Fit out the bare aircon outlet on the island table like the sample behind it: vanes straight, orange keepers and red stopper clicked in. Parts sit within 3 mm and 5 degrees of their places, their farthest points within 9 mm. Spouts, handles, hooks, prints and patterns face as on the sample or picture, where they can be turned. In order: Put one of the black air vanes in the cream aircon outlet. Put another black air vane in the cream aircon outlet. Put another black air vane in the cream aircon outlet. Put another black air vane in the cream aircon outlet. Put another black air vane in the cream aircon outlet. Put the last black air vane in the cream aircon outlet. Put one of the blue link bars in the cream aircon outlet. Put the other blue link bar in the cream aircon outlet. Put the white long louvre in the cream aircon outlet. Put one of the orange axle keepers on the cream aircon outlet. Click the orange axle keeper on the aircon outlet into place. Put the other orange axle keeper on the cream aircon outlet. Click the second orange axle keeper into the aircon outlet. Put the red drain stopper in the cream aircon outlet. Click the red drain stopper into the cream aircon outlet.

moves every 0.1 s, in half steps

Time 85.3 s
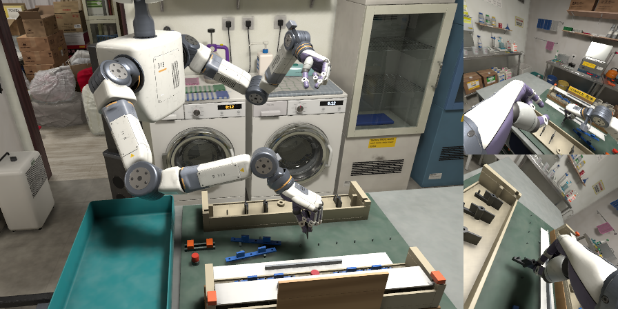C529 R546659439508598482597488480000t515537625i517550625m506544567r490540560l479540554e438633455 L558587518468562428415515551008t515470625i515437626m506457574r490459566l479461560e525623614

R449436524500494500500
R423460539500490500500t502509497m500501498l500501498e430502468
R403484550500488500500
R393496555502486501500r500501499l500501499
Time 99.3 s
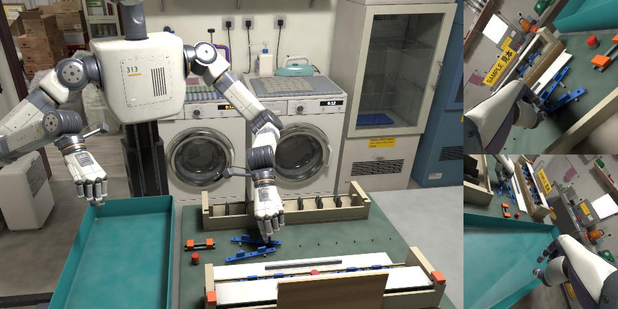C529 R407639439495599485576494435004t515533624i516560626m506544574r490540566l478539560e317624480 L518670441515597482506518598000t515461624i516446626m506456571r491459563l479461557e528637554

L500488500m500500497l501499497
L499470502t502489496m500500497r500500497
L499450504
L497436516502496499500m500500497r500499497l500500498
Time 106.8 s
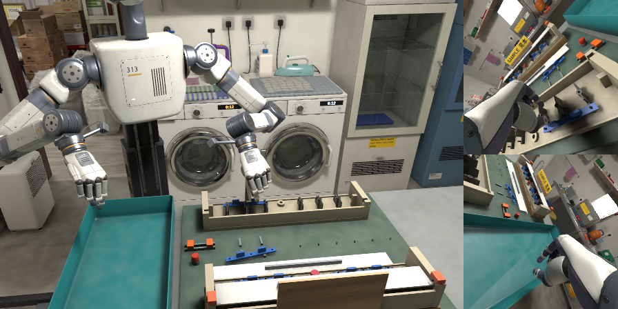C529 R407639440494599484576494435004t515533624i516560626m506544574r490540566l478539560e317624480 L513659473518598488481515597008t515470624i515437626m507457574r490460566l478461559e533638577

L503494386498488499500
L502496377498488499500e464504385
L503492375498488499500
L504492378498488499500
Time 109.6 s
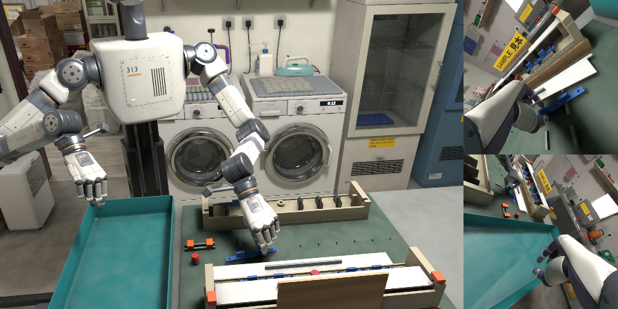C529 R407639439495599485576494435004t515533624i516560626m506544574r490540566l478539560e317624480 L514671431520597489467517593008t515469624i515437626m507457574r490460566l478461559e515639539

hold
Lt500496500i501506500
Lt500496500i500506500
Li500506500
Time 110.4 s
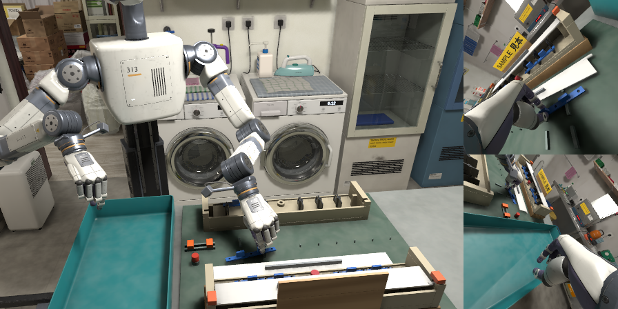C529 R407639439495599484576494435004t515533624i516560626m506544574r490540566l478539560e317624480 L514670431520597489467517593000t515464625i516447626m507457574r490460566l478461559e515639539

Lt501488496i502512496
L500496500m500500497r500500497l501500497
L500486500m500500497r500500497l501499498
L503468503i502512495m500500497l501499498
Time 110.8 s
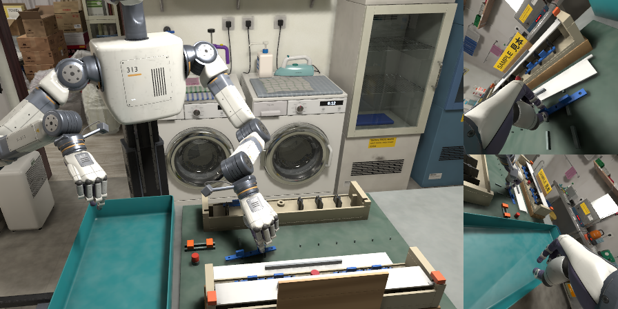C529 R407639439495599485576494435004t515533624i516560626m506544574r490540566l478539560e317624480 L514669431520597489467517593000t515463624i517447626m507457569r490460561l479460555e515639539

L508448507501502498500t502489496m500500497r500500497l500500498e521482498
L523444522e534480512
L543454543500504500500i502511496m500500497r500499497l500500498
L564470564499506502500
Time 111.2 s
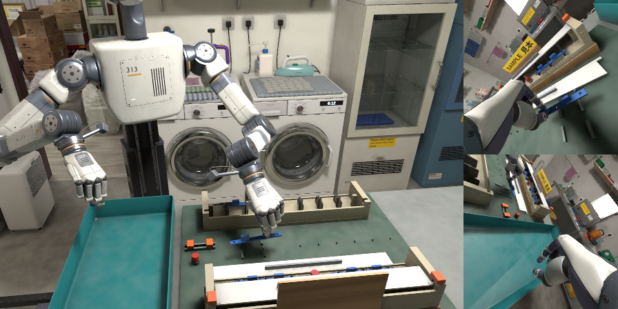C529 R407639439495599485576494435004t515533624i516560626m506544574r490540566l478539560e317624480 L519660436521597489468517593000t515463624i517447626m507456566r490459558l479460553e520636541

L579482578500508500500i501511496m500500497r500499498l500499499
L585490584502508501500
L585494584502508501500
L584494582500508500500m500499499r500499499l500499499
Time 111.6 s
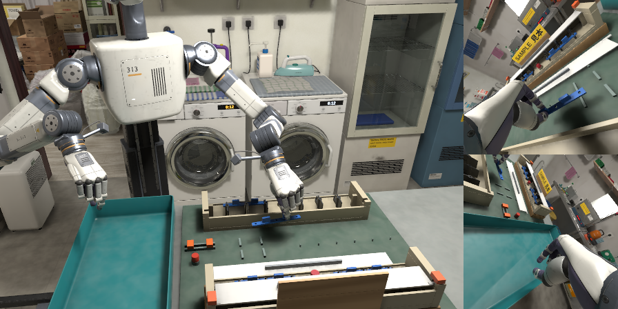C529 R407639439495599485576494435004t515533624i516560626m506544574r490540566l478539560e317624480 L535658451520597488473517595000t515463624i516447626m507456564r490459557l478459552e531635557

L584494582500508500500
L584492582500508500500e550462597
L585492584500508500500r499499499e546454596
L584492582500508500500e540450594
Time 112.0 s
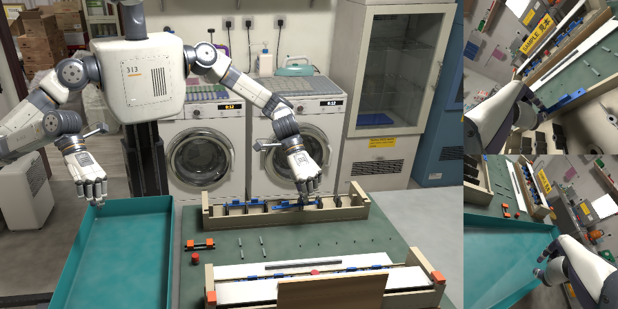C529 R407639439495599485576494435004t515533624i516560626m506544574r490540566l478539560e317624480 L550656467520597487478517596000t515463624i516447626m507455563r490458556l478459551e540628576

L583492584502506501500e533446592
L580492579502506501500
L577494576500506500500
L565502562499506502500
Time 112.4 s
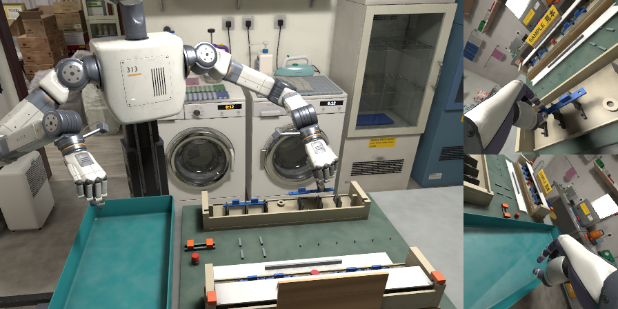C529 R407639439495599485576494435004t515533624i516560626m506544574r490540566l478539560e317624480 L563655480519597487482517597000t515463624i516447626m507455563r490458556l478458551e546618592

L547518546
L527528527500502500500
L511530512
L503520503
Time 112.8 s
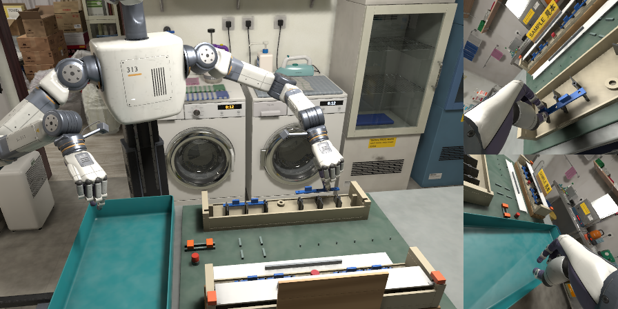C529 R407639439495599485576494435004t515533624i516560626m506544574r490540566l478539560e317624480 L570659486519597486484517597000t515463624i516447626m507455563r490458556l478458551e546614598

L498512499
L500506500
hold
hold
hold
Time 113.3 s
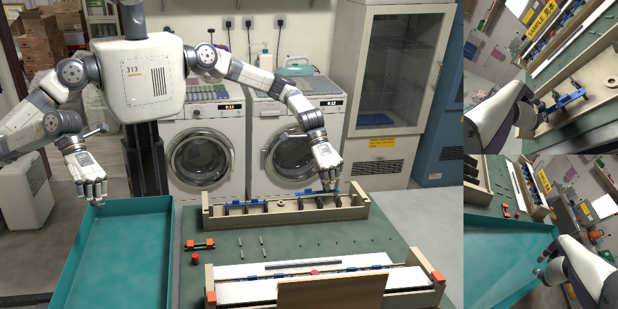C529 R407639439495599485576494435004t515533624i516560626m506544574r490540566l478539560e317624480 L570661486519597486484517597000t515463624i516447626m507455563r490458556l478458551e546615598

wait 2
L501504498501500502500
L501508496503500503500
L501510496505500506500
L499510496
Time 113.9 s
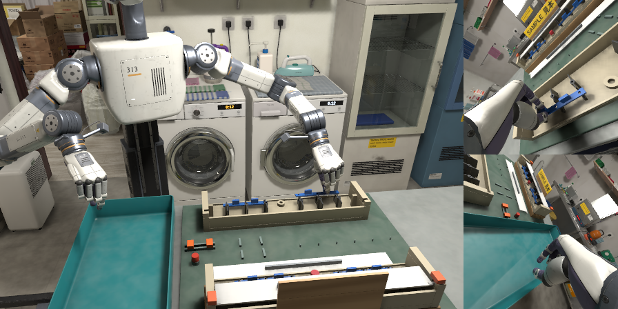C529 R407639439494599485576494435004t515533624i516560626m506544574r490540566l478539560e317624480 L570662486516598488483515597000t515463624i516447626m507455563r490458556l478458551e546616597

L501510498
L501508498
L500508500
L498510499
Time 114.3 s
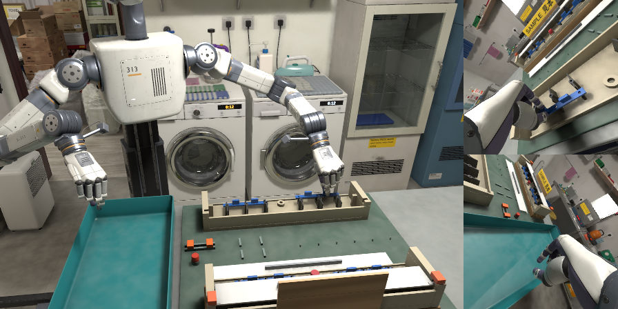C529 R407639439495599484576494435004t515533624i516560626m506544574r490540566l478539560e317624480 L570664486516598488483515597000t515463624i516447626m507455563r490458556l478458551e546616596

L500512500
L500514500
L500514500
L498514499
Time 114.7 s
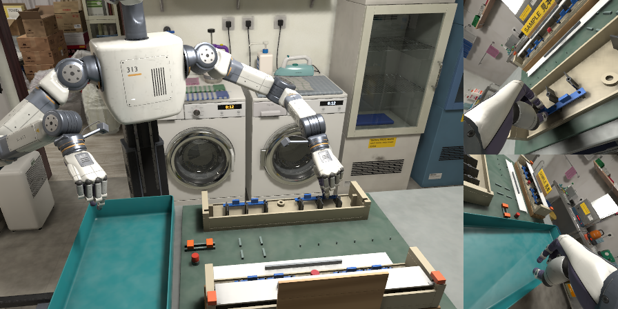C529 R407639439495599485576494435004t515533624i516560626m506544574r490540566l478539560e317624480 L570666485516598488483515597000t515463624i516447626m507455563r490458556l478459551e545618596

L500508500t503489497r500499500
L500506500
hold
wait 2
Re491484495
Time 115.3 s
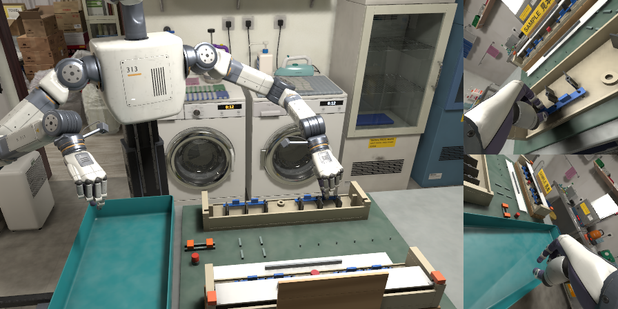C529 R407639439495599484576494435004t515533624i516560626m506544574r490540566l478539560e317624480 L570667485516598488483515597000t515463624i516447626m507455563r490457556l478458551e545618596

Re479456487
Re470432481
Re470426481
Re476428482
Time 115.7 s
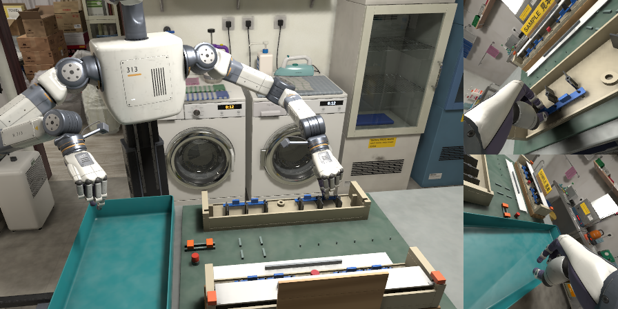C529 R407639439494599484576494435004t515533624i516560626m506544574r490540566l478539560e312614477 L570667485516598488483515597000t515463624i516447626m507455563r490457556l478458551e545618596

Re481434486
Re487440488
Re488446490
Re490450491
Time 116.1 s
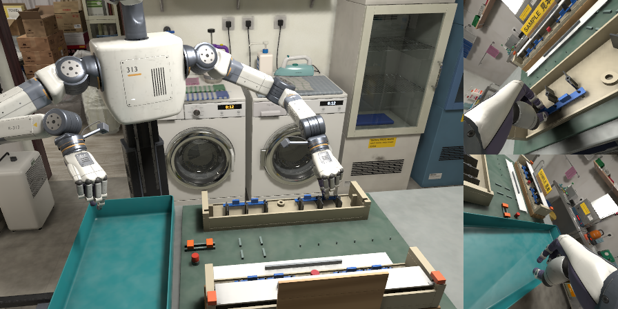C529 R407639439494599484576494435004t515533624i516560626m506544574r490540566l478539560e309603475 L570667485516598488483515597000t515463624i516447626m507455563r490457556l478458551e545618596

Re494454492
Re496458493
Re495464494
hold
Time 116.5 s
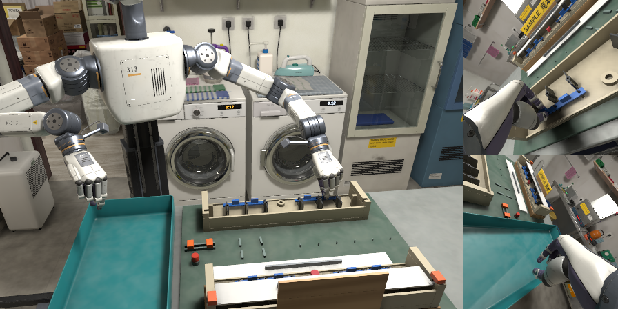C529 R407639439494599484576494435004t515533624i516560626m506544574r490540566l478539560e308595473 L570667485516598488483515597000t515463624i516447626m507455563r490457556l478458551e545618596

hold
hold
R509502497501502498500t501499500i500502500 Lt502491497i501510497
R523504494501504496500 L500502500t501496499i501504499
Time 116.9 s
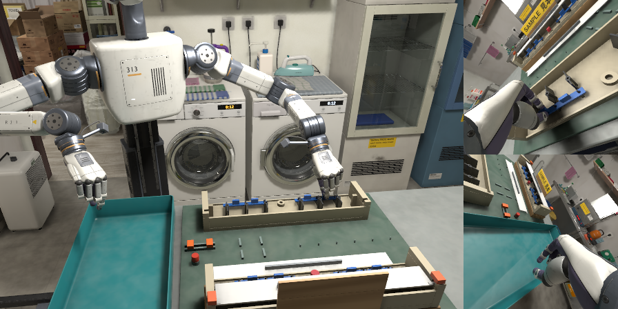C529 R407639439495599485575494435004t515533624i516561625m506544574r490540566l478539560e308594473 L570667485516598488483515597000t515463624i516447626m507455563r490457556l478458551e545618596

R545508489502510492500t500499500i500501500 L500494500t500501500i500499500
R565510484505514489500 L501482498501500502500t500503500i500497500
R588514479507518485500 L500460494t500504500i499495500
R602516475507522483500 L499442483t500505499i498488499m500501504r500502503l500501503
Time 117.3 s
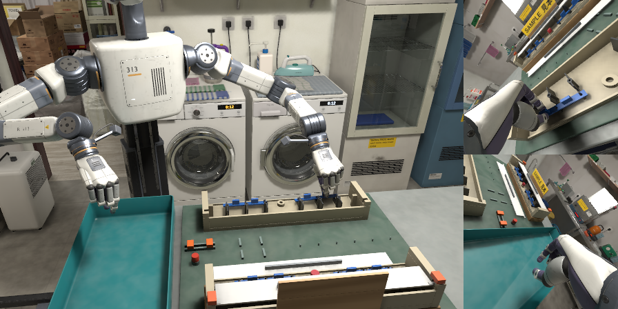C529 R416641437499599487571492430005t515532624i516561625m506544574r490540566l478539560e318601466 L570665485515598488483514598000t515467624i517448626m507455563r490457556l478458551e546617595

R611518471506524481500e603554450 L493444456499500502500t500505500i498485499m500500506r500501503
R613520472506526481500 L487462425t500501500i499492499m500499506r500502506l501502506
R616520470506526481500 L483484399501502504500t500498500i500498500m499500504r500500504
R616522470508526480500 L481494385500502506500i500502500r500500502l500500503
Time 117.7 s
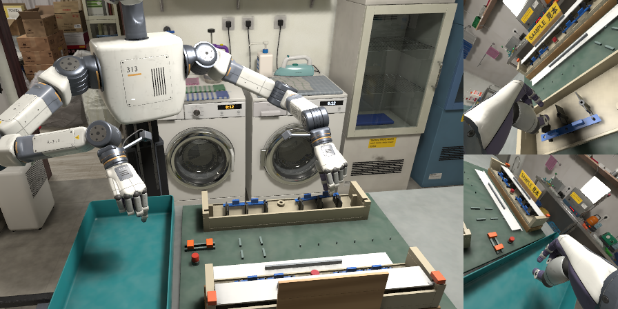C529 R440644432510599491556487418005t515532624i516561625m506544574r490540566l478539560e338611458 L568656474514598488483514598009t515470624i515436626m507456569r490459562l479461557e545620583

R614520470506524479500 L480498381m500500502r500500502l500500502
R615520472506524479500 L478498380498502506500m500500502r500500502
R613520474506526481500e611532494 L479500383i500501500m500500502
R613520474506526481500 L479500383499502504500m500500502r500500502l501500501
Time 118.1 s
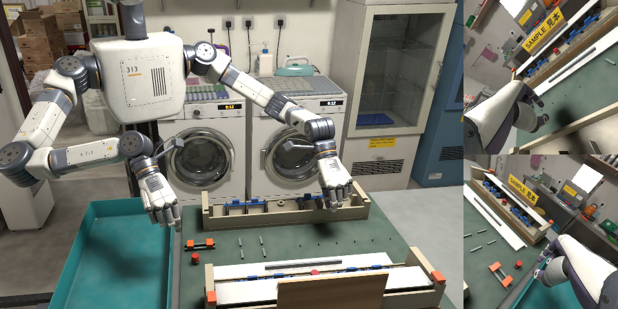C529 R462648427522597494540486409005t515532624i516561625m506544574r490540566l478539560e359619456 L564656451509599488484513598007t515468624i515437625m506456572r490459564l478461558e541623560

R613520472506526479500 L480500381499502504500m500500502
R615520472506524479500 L479500383498500506500r500501501
R613520472506526479500 L481500390498500506500m500500501r500501501
R613518474506526481500e614508522 L482504400499500504500
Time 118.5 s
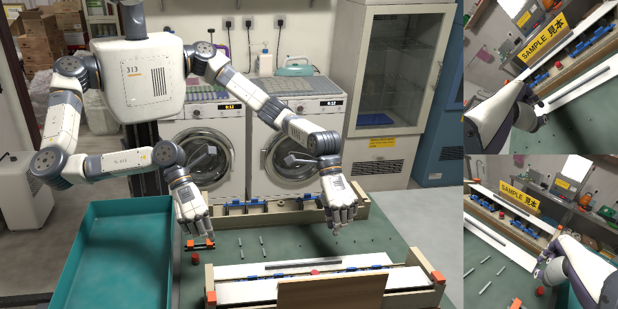C529 R484652422533594494523486404005t515532624i516561625m506544574r490540566l478539560e380623458 L560656429506599488484513598007t515468624i515438625m506456574r490459566l479461559e532618537

R613518474506526481500e613498526 L489520426
R613518474506524479500 L492538451
R608520474506524481500 L498544479500500500500
R599518478505522483500e605474538 L500534492
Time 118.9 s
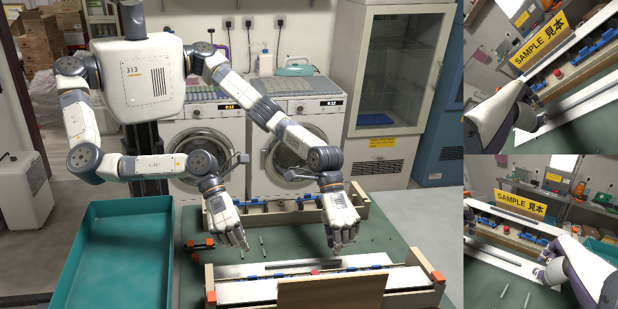C529 R505656417543590493505490401005t515532624i516561625m506544574r490540566l478539560e402623464 L558661418505599488485513598007t515468624i515438625m506456574r490460566l479461559e524613524

R574526483504516487500e582466527 L502518499
R548534487501510490500e555470517 L500508500498500499500
R522534490500506494500e529482509
R508526494e513492504 L498500499
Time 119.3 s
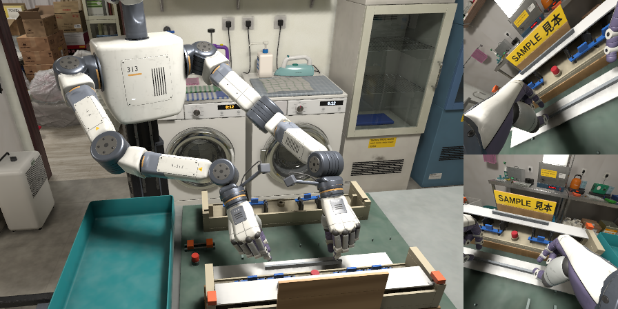C529 R516660415548587491497492400005t515532624i516561625m506544574r490540566l478539560e414617469 L558664418504599487485513598007t515468624i515438625m506456574r490460566l479461559e523613523

R499516496e503494497
Re502494494
R500502500
R500500500e500490494
